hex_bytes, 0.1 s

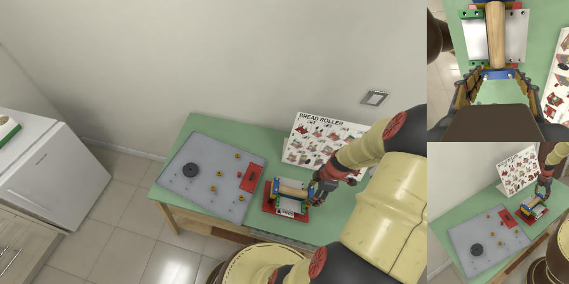R 440 831 359, 0 100 1, 27 -1 96, 79. Base. Camera 975, 0 79 62, 100 0 0

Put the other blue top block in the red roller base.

8017FE81B800800800531800800800
